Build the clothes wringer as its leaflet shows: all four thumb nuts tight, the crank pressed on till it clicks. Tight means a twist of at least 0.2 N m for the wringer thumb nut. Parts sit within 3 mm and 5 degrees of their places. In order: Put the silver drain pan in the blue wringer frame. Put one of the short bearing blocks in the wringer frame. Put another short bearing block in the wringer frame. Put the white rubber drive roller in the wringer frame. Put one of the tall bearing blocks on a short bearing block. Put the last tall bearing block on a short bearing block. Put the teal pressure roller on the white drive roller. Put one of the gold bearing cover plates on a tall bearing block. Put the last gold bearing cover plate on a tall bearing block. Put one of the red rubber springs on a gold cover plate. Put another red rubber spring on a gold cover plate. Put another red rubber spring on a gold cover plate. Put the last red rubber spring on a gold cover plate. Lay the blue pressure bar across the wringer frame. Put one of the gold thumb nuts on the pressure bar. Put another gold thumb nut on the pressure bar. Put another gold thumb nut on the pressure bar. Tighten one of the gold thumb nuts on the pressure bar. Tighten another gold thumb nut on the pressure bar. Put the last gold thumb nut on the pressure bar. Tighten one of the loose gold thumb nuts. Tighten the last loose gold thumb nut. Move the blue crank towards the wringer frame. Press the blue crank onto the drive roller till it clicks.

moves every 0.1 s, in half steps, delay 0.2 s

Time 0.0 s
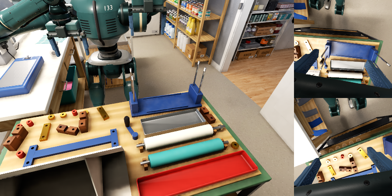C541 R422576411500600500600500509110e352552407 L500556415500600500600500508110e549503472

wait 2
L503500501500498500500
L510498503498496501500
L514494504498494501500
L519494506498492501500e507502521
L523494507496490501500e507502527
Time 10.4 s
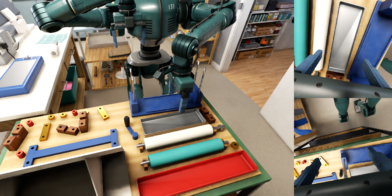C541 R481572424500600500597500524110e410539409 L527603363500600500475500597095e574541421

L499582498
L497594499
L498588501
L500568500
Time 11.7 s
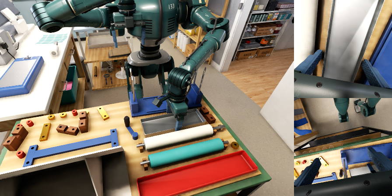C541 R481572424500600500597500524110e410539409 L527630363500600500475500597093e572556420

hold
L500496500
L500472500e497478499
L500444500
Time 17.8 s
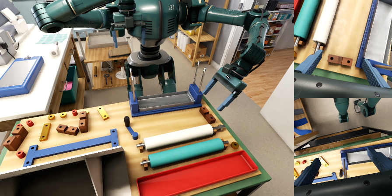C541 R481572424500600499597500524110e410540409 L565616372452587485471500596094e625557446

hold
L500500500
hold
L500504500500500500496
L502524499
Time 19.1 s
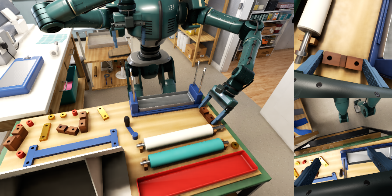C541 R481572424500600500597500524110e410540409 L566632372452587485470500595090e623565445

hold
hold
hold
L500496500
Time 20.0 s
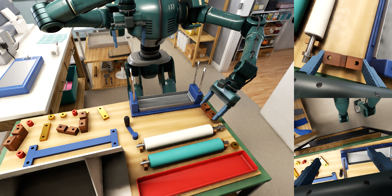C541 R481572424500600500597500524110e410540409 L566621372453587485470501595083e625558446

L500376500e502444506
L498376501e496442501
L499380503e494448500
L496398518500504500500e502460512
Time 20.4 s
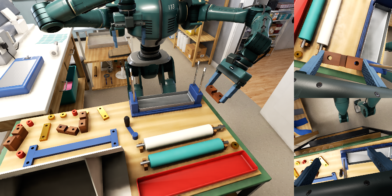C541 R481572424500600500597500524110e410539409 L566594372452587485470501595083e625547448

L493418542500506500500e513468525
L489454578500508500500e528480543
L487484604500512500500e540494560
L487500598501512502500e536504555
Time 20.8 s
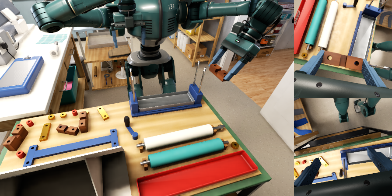C541 R481572424500600500597500524110e410539409 L564577381452587486474501596083e628540453

L491502577503510501500e525504542
L493502542
hold
hold
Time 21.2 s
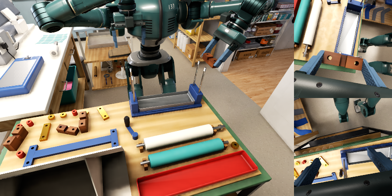C541 R481572424500600500597500524110e410539409 L562577397451587489480501598083e634540462

hold
L480504511
L462510519
L471512514
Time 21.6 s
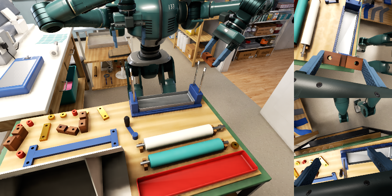C541 R481572424500600500597500524110e410539409 L561577398451587490480500598083e634540462

L489514504
L500516500
L500514500
L500508500
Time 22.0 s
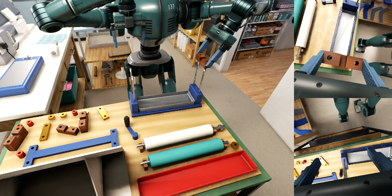C541 R481572424500600500597500524110e410539409 L557580400451587490480500598083e633541461

hold
hold
hold
L500524500
L500552500
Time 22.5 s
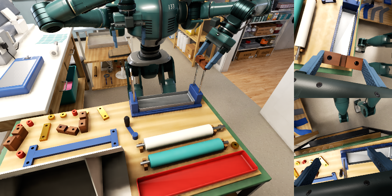C541 R481572424500600500597500524110e410539409 L557581400451587490480500598083e633541461

L500568500
L500568500
L501570502e501524497
L500570500e501522497
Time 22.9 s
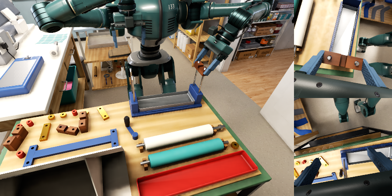C541 R481572424500600500597500524110e410539409 L557592400451587490480500598083e634547461

L500570500e501522497
L500566500
L500550500
L500532500
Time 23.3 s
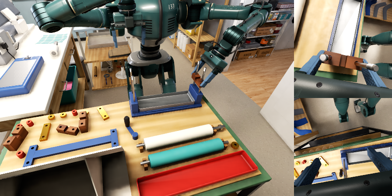C541 R481572424500600500597500524110e410539409 L557607400451587490480500598083e634552460

L500514500
hold
L501500502
hold
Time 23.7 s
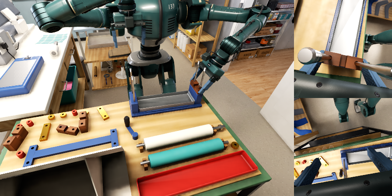C541 R481572424500600500597500524110e410539409 L557613400451587490480501598083e634553459

R499502498500502500460 L500500500500500500514
R490508489497522499460 L500500500500500500511
R478516478496546499460
R466524467492568501460
R459530459490582501460
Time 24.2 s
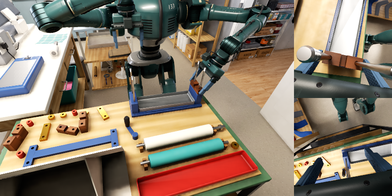C541 R479574422500600498600500508090e407540411 L557613400451587489480501598094e634553460

R455532456488590502460e460510537
R453532457489592504466 L500496500
R454530459490592508500 L500470500500502500500
R452532459491592510500 L500440500500506500500
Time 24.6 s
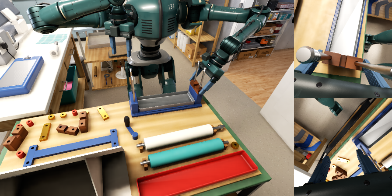C541 R469580413495599491585499447054e398543418 L557613400451587490480501598094e634553460

R452532459493592511500 L501418502500528494500
R451532462495592510500 L502408506502552487500e479458469
R451530462496592512500 L504406507500570481500e465450455
R454530463498590513500 L504410507497580480500e457452449
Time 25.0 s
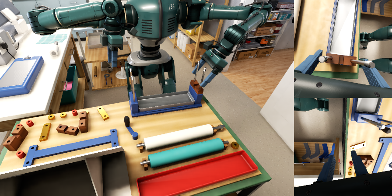C541 R459587404482598494531500405038e395547421 L557597401454589499500501600094e632547457

R454530463500592513500 L506414506493584479500e454452452
R456532464502592512500 L508418504491582480500e454452459
R457532466506592511500 L507428502490570484500e462460471
R459532466508592510500 L504444501492554490500e469470479
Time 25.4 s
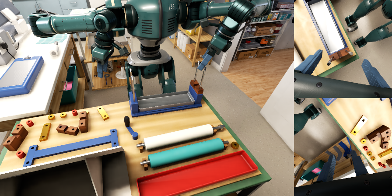C541 R449594396475596510465500406038e394550422 L558578402473595517556501583094e623537448

R461530467510590509500 L503472501496530495500
R463530466510588509500
R462530464511590507500e496506506 L500500500
R464532464512590504500e496504506
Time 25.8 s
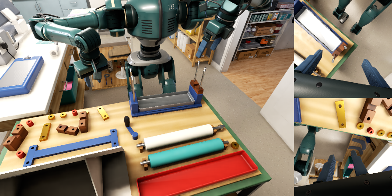C541 R441601389483593532414501450038e394553422 L559571402482596519575501566094e619533445

R466530461513592502500
R467530460513590500500
R467530459512590498500
R469530458511590496500
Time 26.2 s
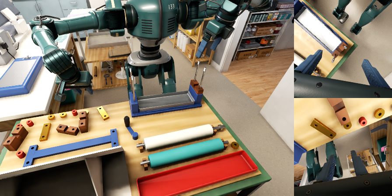C541 R433607380509589545401502516038e393554423 L559571402482596519575501566094e619533445

R467530454511592494500
R467530452510590492500
R466532450508592491500
R465530448507590489500
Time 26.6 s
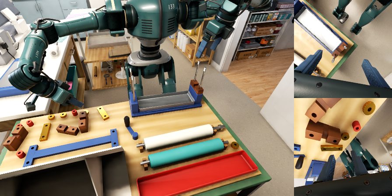C541 R426614371541584536433501574038e391557426 L559571402482596519575501566094e619533445

R463530447504590488500
R463528447502588489500
R467524454501576489500
R472518463499558492500
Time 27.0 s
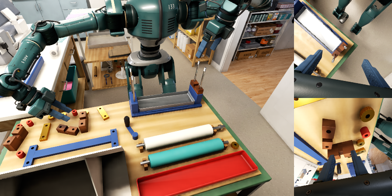C541 R419620360562578504494500600038e388560432 L559571402482596519575501566094e619533445

R485510480499532496500
R496504493
R502502499500502500500
hold
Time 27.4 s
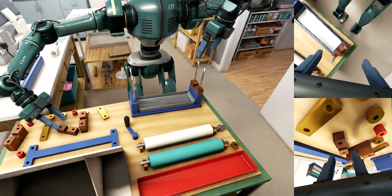C541 R415623354564576486522500598038e386560435 L559571402482596519575501566094e619533445

hold
R499524503501498502500
R497546503
R498548501
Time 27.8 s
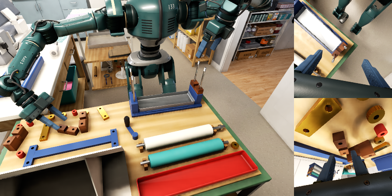C541 R415625355564576486522500598038e386561435 L559571402482596519575501566094e619533445

R497534499
R498518501
hold
R500502500
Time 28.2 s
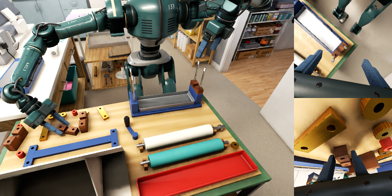C541 R415633355564576487521499598038e387563433 L559571402482596519575501566094e619533445

R502500499501500502500
hold
R500500500
hold
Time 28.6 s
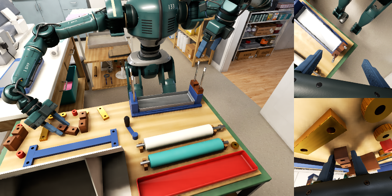C541 R415633355563577487521499598038e387563433 L559571402482596519575501566094e619533445

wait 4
R498500501500500500478
hold
hold
hold
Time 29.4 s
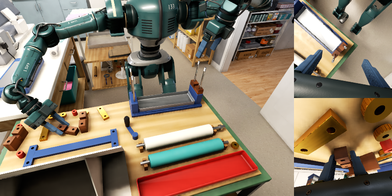C541 R414633355563577487521499598026e387563433 L559571402482596519575501566094e619533445

hold
hold
R502484499
R502454499
R504420501498496501500
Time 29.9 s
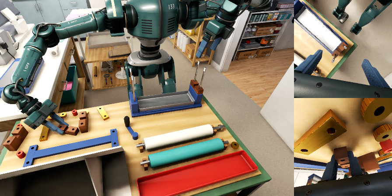C541 R415632355563577487521499598025e387563433 L559571402482596519575501566094e619533445

R513394506499490498500
R532386514499476498500e496472506 Le500500500
R557394525500458500500
R581410532500442500500
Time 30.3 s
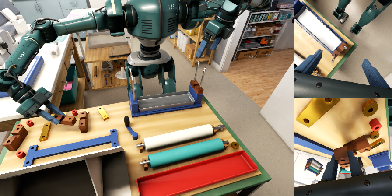C541 R418611356564576491513500599025e385557436 L559571402482596519575501566094e619533445

R594426540502428499500
R602434543502420499500
R602436543500420500500
R603438543500420500500
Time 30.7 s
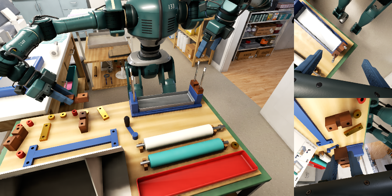C541 R436594364560577523465500594025e390554427 L559571402482596519575500566094e619533445

R600442544500420500500e565470429
R602448543500416500500e577470427
R601458542500416500500e586464430
R600474540502416499500e596442440
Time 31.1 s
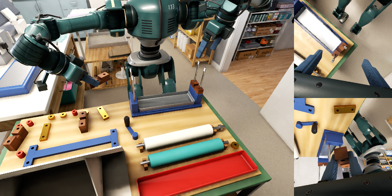C541 R458581374536577552417500556025e404549412 L559571402482596519575500566094e619533445

R600486538500416500500e607428448
R589492533500424500500e609432460
R574498523500440500500e595446476
R547500514500460500500e566466488
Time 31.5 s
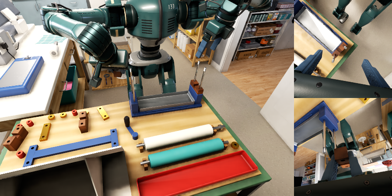C541 R479578382498577564400499499025e426536401 L559571402482596519575501566094e619533445

R519500506e528486495
hold
hold
R500500500500500500500
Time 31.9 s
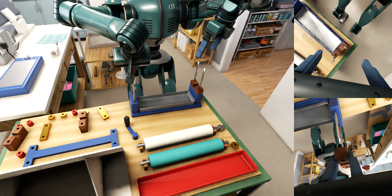C541 R485578384487577562402499481025e434532399 L559571402482596519575501566094e619533445

hold
hold
R502500499
hold
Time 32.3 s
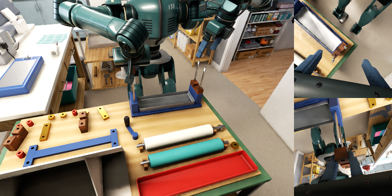C541 R485578384487577562402499481025e434532399 L559571402482596519575501566094e619533445

hold
hold
R501504502
R503510501e503496501
R503514501e505490502
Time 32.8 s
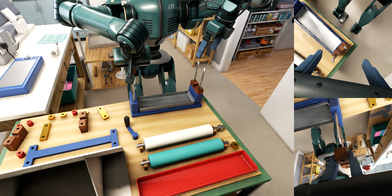C541 R485578384487577562402499481025e434532399 L559571402482596519575501566094e619533445

R500514500e504494501
R500514500e499498503
R500514500
hold
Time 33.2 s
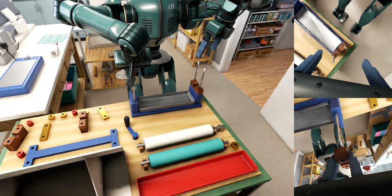C541 R485581384487577562402499481025e435531399 L559571402482596519575501566094e619533445

hold
hold
hold
R500526500
R500552500
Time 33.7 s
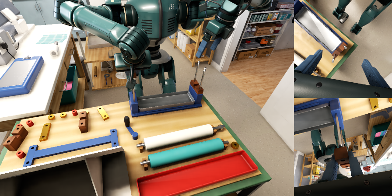C541 R485582384487577562402499481025e435531399 L559571402482596519575501566094e619533445

R500568500
R500572500
R500570500
R500570500
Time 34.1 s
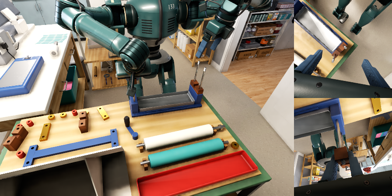C541 R485593384487577563402499481025e435537397 L559571402482596519575501566094e619533445

R500570500
R500566500e510528492
R500550500e509518495
R500532500
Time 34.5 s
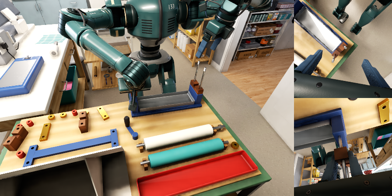C541 R485608384487577563402499481025e437544396 L559571402482596519575501566094e619533445

R500516500
L500500500
hold
hold
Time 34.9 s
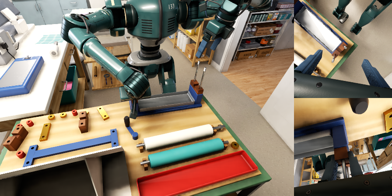C541 R485614384487577563402499481025e437546395 L559571402482596519575501566094e619533445

R500500500500500500515
R500502500500500500511
hold
hold
R502488489
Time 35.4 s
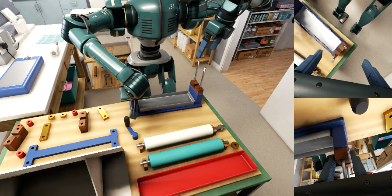C541 R485614384487577563402499481036e438546395 L559571402482596519575501566094e619533445

R507468466
R519444445497508499500
R533424430494520500500
R550422430489538499500
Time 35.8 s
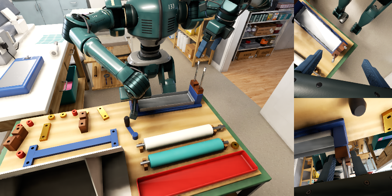C541 R486610379488577563402499481036e441544394 L559571402482596519575501566094e619533445

R570436440483560500500
R580456445478576503500
R582476444477582506500
R584494444478586510500
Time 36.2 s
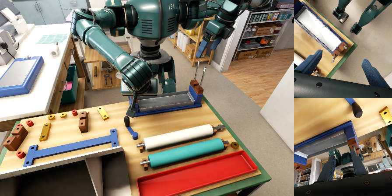C541 R499595365508583555401499516036e448540394 L559571402482596519575501566094e619533445

R582506442479584512500e525474504
R577516442480584515500
R575526442483584518500
R567538449487576517500
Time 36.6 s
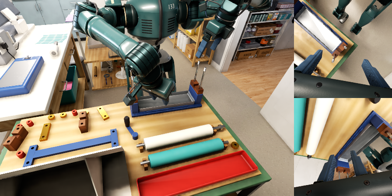C541 R516594353528592529428500570036e454535395 L559571402482596519575501566094e619533445

R553544458491562516500
R535534471495542510500
R516518486
R501506497498504501500
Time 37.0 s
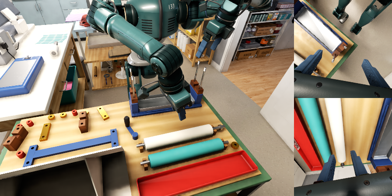C541 R529601343525596508472500596036e467537396 L559571402482596519575501566094e619533445

R498502501
hold
hold
hold
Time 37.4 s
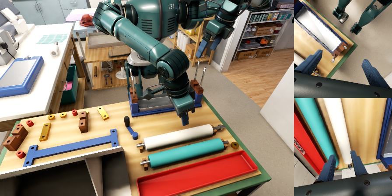C541 R530602342525597505476501597036e467537396 L559571402482596519575501566094e619533445

R500502500
hold
hold
hold
R499528503500500500519
